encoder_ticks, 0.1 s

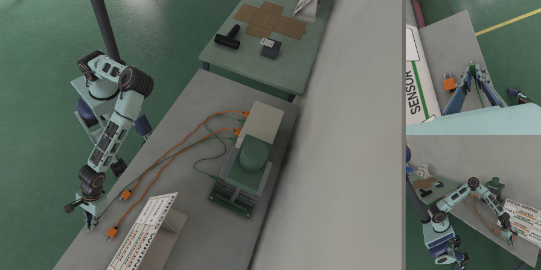R joints -9 64 -57 100 69 31 -7, 504 -372 42, 14 -40 -91, -95 -32 0, 13. Torso joints 381. Base. Camera 923 -223 1071, -37 40 -84, 66 74 6
1947,2774,1397,3187,2831,2403,1970,13,381,0,0,2048

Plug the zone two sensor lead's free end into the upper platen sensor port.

1910,2699,1405,3250,2840,2380,1849,0,381,0,0,2048
